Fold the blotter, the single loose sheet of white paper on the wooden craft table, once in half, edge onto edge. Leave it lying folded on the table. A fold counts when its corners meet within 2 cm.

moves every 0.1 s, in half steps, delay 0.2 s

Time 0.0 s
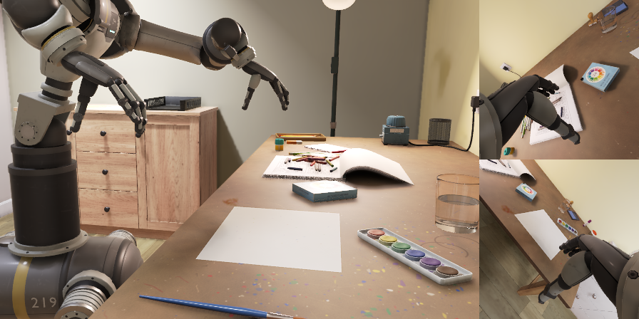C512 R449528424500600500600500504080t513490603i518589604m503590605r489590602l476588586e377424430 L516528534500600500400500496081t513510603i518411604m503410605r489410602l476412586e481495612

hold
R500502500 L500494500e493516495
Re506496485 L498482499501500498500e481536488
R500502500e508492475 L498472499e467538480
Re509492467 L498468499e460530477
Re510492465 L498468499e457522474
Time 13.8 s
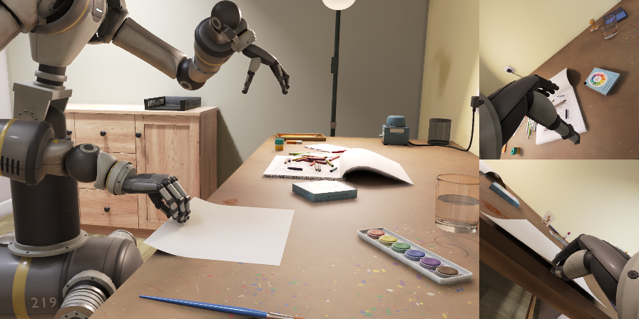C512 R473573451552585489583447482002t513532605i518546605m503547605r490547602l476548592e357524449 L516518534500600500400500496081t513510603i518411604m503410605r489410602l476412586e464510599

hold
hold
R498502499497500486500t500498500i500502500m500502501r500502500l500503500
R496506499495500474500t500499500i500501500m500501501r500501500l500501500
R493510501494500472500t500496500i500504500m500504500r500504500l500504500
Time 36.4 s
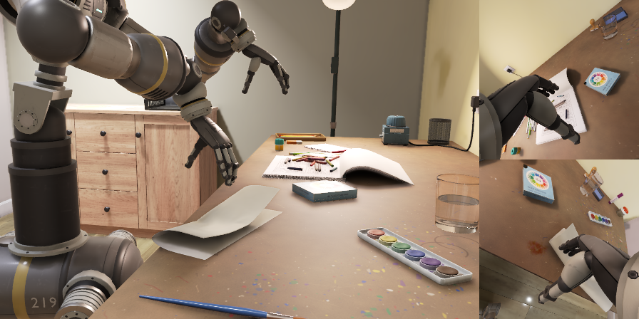C512 R485558481477597509591524466080t512489603i518588605m503590606r490590602l477587586e433493418 L516518534500600500400500496081t513510603i518411604m503410605r489410602l476412586e464510599

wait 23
R508506512500510500500
R516512524500520500500
R518520520500524500500
R514524508500522500500
R508526501500514500500
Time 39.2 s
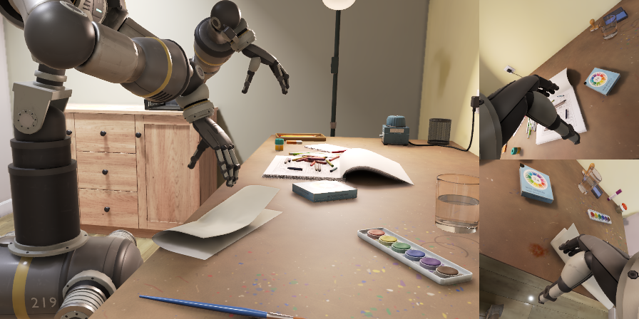C512 R487560485478597511587524457080t512489603i518588605m503590606r490590602l477587586e437497422 L516518534500600500400500496081t513510603i518411604m503410605r489410602l476412586e464510599

R502528501
R498530499
R500526500
R500522500
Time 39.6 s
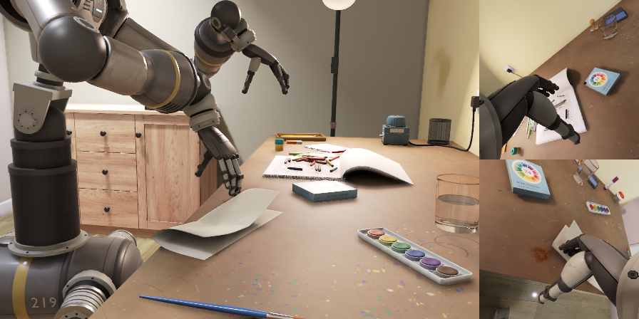C512 R489565485479597513583524450080t512489603i518588605m503590606r490590602l477587586e438500424 L516518534500600500400500496081t513510603i518411604m503410605r489410602l476412586e464510599

R499518502
R500514500
R500510500
R500508500
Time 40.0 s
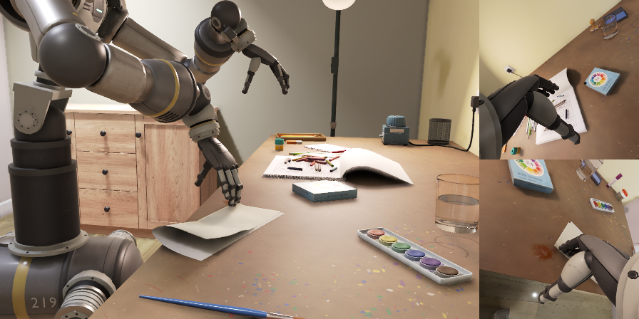C512 R489570485479597512583524450080t512489603i518588605m503590605r490590602l477587586e438502425 L516518534500600500400500496081t513510603i518411604m503410605r489410602l476412586e464510599

hold
R497506497500494500500
R495506496502486501500
R493504491501476503500m501503500
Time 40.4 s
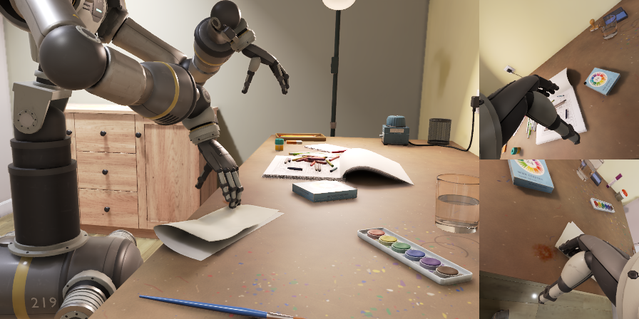C512 R489571485480597512583523450080t512489603i518588605m503588605r490590602l477587586e437503426 L516518534500600500400500496081t513510603i518411604m503410605r489410602l476412586e464510599

R494504489501470503500
R494504489501470503500
R495504491501474503500m500504499
R497506492501482503500m500505499e497484490
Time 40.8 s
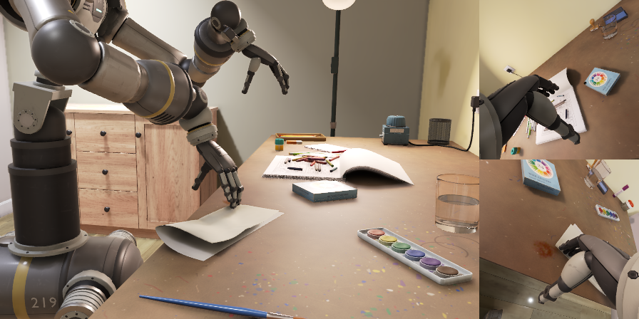C512 R488571483479597509590523463080t512489603i518588605m503588605r490590602l477587586e435500423 L516518534500600500400500496081t513510603i518411604m503410605r489410602l476412586e464510599

R500506496501490503500
R499504497m500505500
Rm500505500
Rm500505500
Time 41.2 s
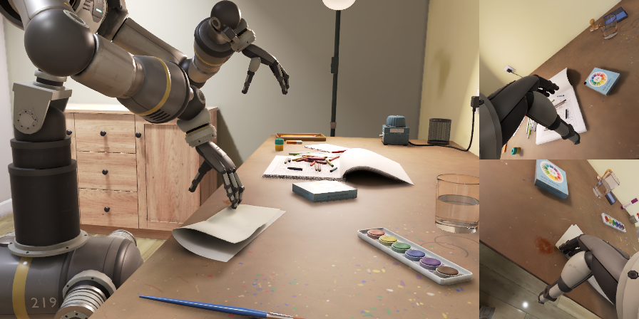C512 R487571482477597506594523476080t512489603i518588605m503588605r490590602l477587586e435497421 L516518534500600500400500496081t513510603i518411604m503410605r489410602l476412586e464510599

Rm500505500
hold
Rm500505500
hold
Rm500506500
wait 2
R500506500501504503500
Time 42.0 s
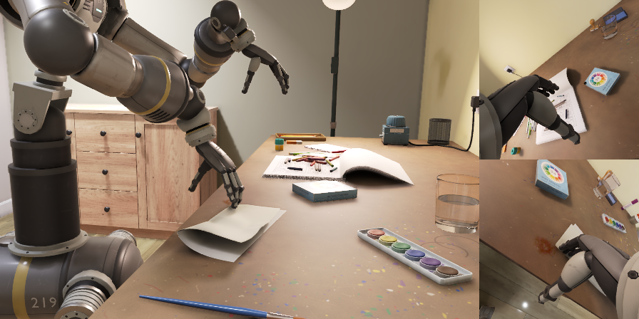C512 R487571482477597506594523476080t512489603i518588605m503589605r490590602l477587586e434497421 L516518534500600500400500496081t513510603i518411604m503410605r489410602l476412586e464510599

R503506503501510503500m500505499
R503506503499514502500m500505499
R504506501501512503500
R502506501501508503500
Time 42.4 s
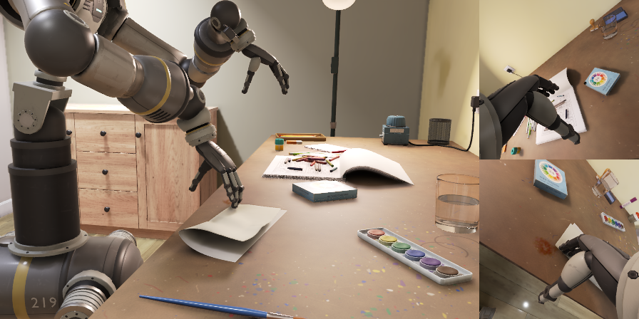C512 R488571482478597507593523473080t512489603i518588605m503590606r490590602l477587586e435498421 L516518534500600500400500496081t513510603i518411604m503410605r489410602l476412586e464510599

hold
hold
hold
hold
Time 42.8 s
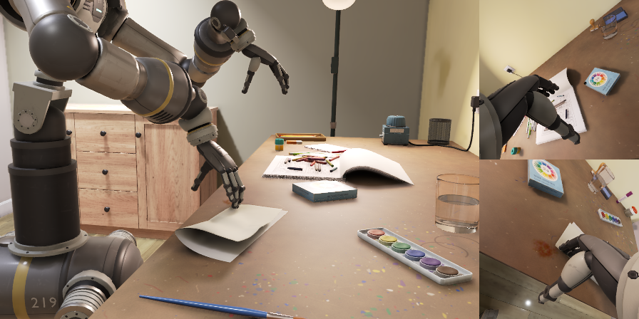C512 R488571483479597508592523467080t512489603i518588605m504591605r490590602l477587586e436499422 L516518534500600500400500496081t513510603i518411604m503410605r489410602l476412586e464510599

Rm499503499
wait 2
R499482497
R497458492
R491436475m500499500
R481430451m501497501
R471444428m501497501
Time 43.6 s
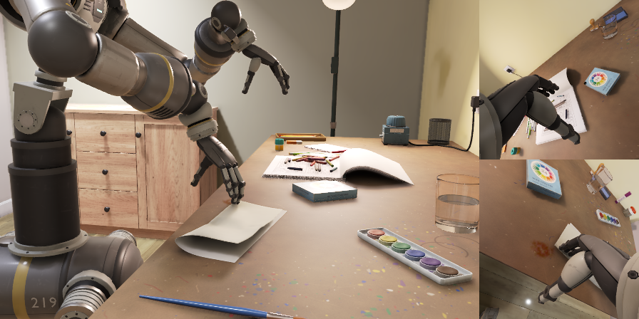C512 R488565482478597508591524467080t512489603i518588605m503593604r490590602l477587586e434494419 L516518534500600500400500496081t513510603i518411604m503410605r489410602l476412586e464510599

R464464412500502500500
R461480404m500499500
R462490403
R462496401502502501500
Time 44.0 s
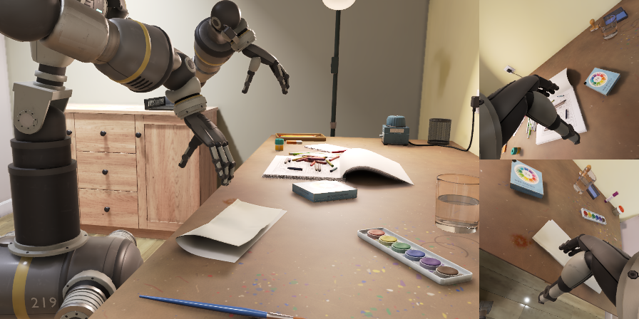C512 R482555468478597508591524467080t512489603i518588605m504590605r490590602l477587586e424483412 L516518534500600500400500496081t513510603i518411604m503410605r489410602l476412586e464510599

R461500400
R460504402500502500500
R462508407
R471516423499502502500
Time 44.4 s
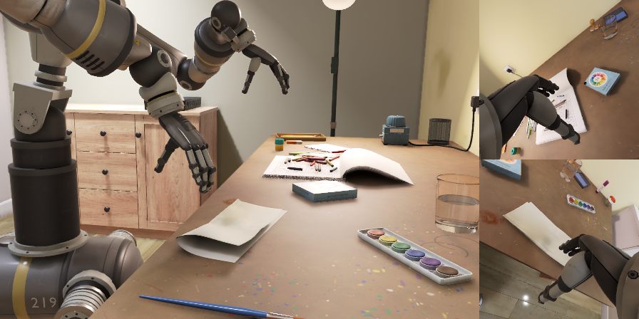C512 R473554444478597509591524466080t512489603i518588605m503590605r490590602l477587586e405464406 L516518534500600500400500496081t513510603i518411604m503410605r489410602l476412586e464510599

R479518444
R489514470
hold
hold
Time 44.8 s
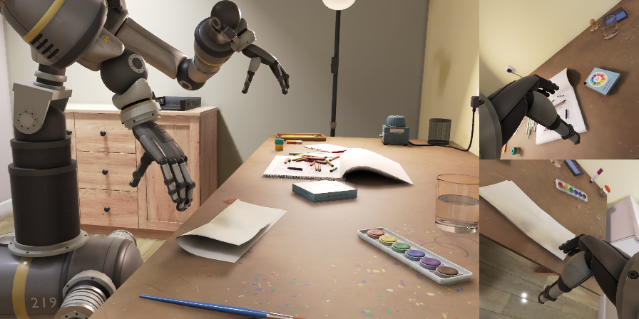C512 R467556430477597509590524465080t512489603i518588605m503590605r490590602l477587586e401458406 L516518534500600500400500496081t513510603i518411604m503410605r489410602l476412586e464510599

hold
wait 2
R501500503
hold
R502500501
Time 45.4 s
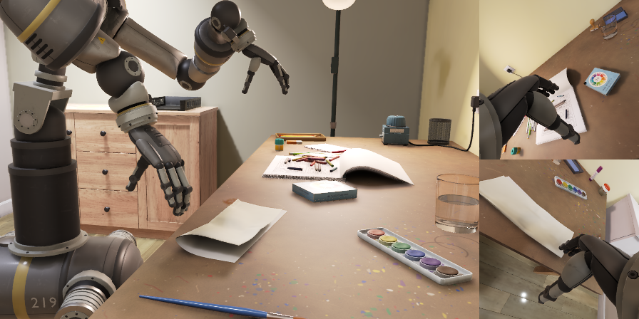C512 R467557429477597509590524465080t512489603i518588605m503590605r490590602l477587586e401458406 L516518534500600500400500496081t513510603i518411604m503410605r489410602l476412586e464510599

hold
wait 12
R502518501500498500500
R502536501500496500500
R502542501500496500500
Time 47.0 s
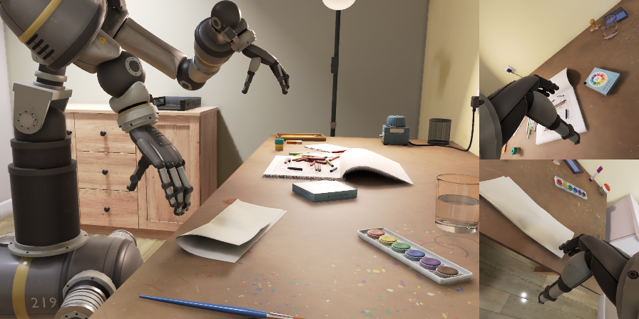C512 R467557429477597509590524465080t512489603i518588605m503590605r490590602l477587586e401458406 L516518534500600500400500496081t513510603i518411604m503410605r489410602l476412586e464510599

R501536498
R500532500
R500528500
R499524502
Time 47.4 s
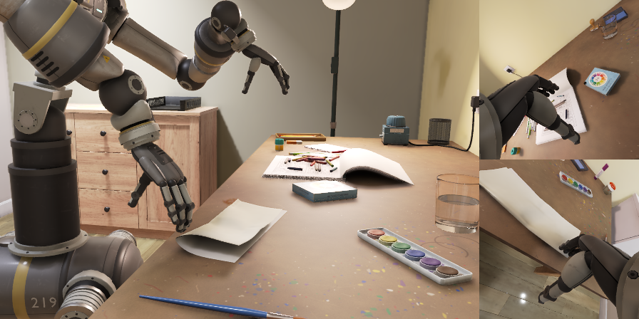C512 R467565429477597508591524467080t512489603i518588605m503590605r490590602l477587586e405464406 L516518534500600500400500496081t513510603i518411604m503410605r489410602l476412586e464510599

R500520500
R500516500
R500510500
R500506500
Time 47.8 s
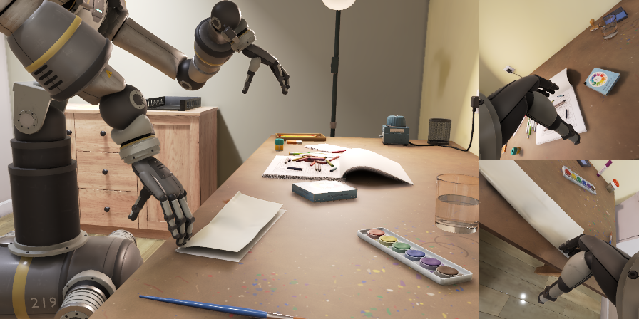C512 R467570429477597508591524467080t512489603i518588605m503590605r490590602l477587586e406467406 L516518534500600500400500496081t513510603i518411604m503410605r489410602l476412586e464510599

R500506500
hold
R498506499
hold
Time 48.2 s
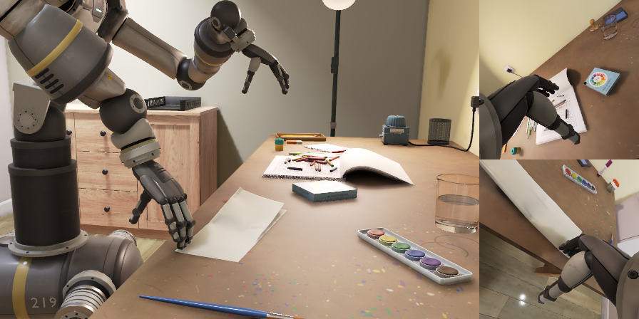C512 R468571429478597508591523467080t512489603i518588605m503589605r490590602l477587586e406467406 L516518534500600499400500496081t513510603i518411604m503410605r489410602l476412586e464510599

Rm500502501
hold
hold
Rm500503500
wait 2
R497486501
R497464501m500504500
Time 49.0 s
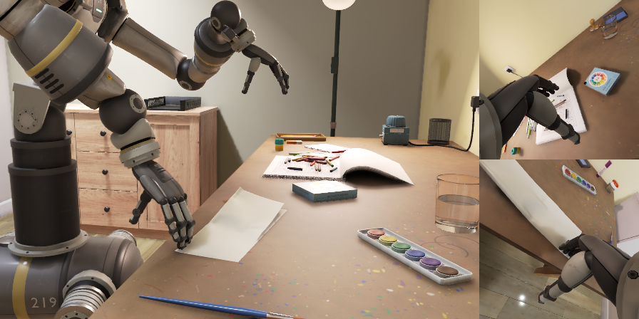C512 R468571429478597508591523467080t512490603i518588605m504589605r490590602l477587586e406467406 L516518534500600499400500496081t513510603i518411604m503410605r489410602l476412586e464510599

R497436501500502496500m500501500
R490420504497502492500m500499500e459450501
R477420510497502490500m500498500e449444503
R466432514497502490500e448450507
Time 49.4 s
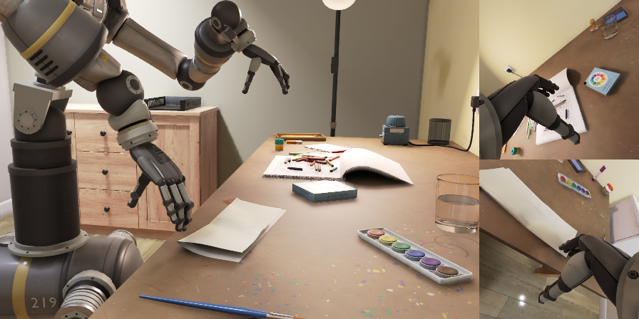C512 R467561429480598507592521466080t512490603i518588605m504592605r490590602l477587586e403462406 L516518534500600500400500496081t513510603i518411604m503410605r489410602l476412586e464510599

R464452515497502492500e460456508
R471472514498502495500e472472506
R482488508
hold
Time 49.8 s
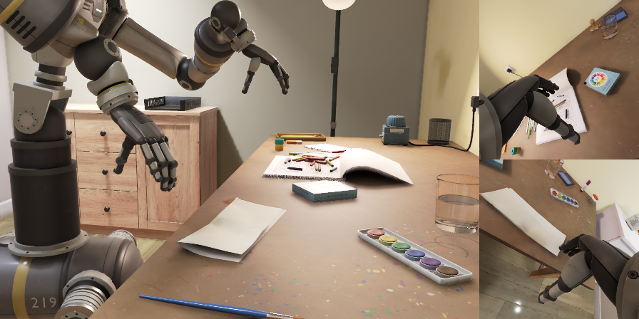C512 R460548432487599505592514464080t512489603i518588605m504590605r490590602l477587586e393451407 L516518534500600500400500496081t513510603i518411604m503410605r489410602l476412586e464510599

hold
hold
hold
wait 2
R499502497
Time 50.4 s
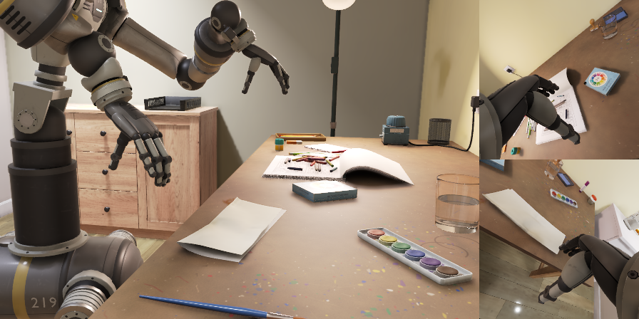C512 R459548433487599505592514464080t512489603i518588605m504590605r490590602l477587586e391450408 L516518534500600500400500496081t513510603i518411604m503410605r489410602l476412586e464510599

hold
hold
hold
hold
hold
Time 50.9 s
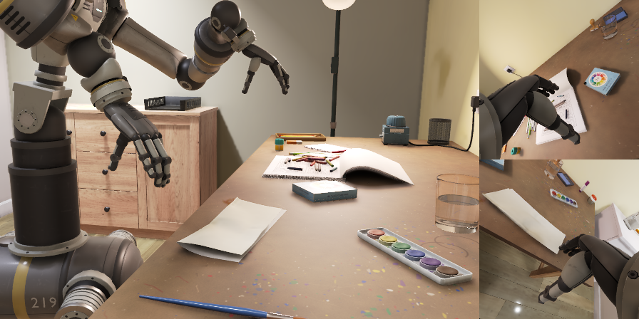C512 R459548432487599505592514464080t512489603i518588605m504590605r490590602l477587586e391449408 L516518534500600500400500496081t513510603i518411604m503410605r489410602l476412586e464510599

hold
hold
hold
hold
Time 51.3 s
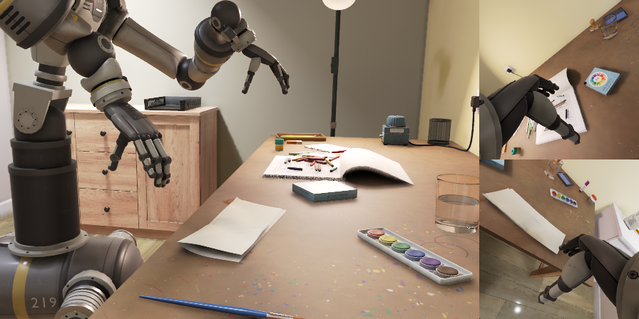C512 R459548432487599505592514464080t512489603i518588605m504590605r490590602l477587586e391449408 L516518534500600500400500496081t513510603i518411604m503410605r489410602l476412586e464510599

hold
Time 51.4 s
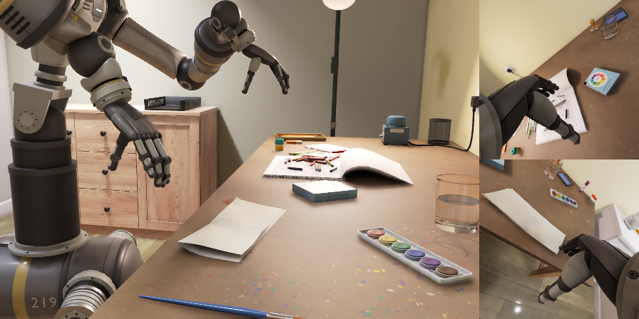C512 R459548432487599505592514464080t512489603i518588605m504590605r490590602l477587586e391449408 L516518534500600500400500496081t513510603i518411604m503410605r489410602l476412586e464510599

hold
hold
hold
hold
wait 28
done
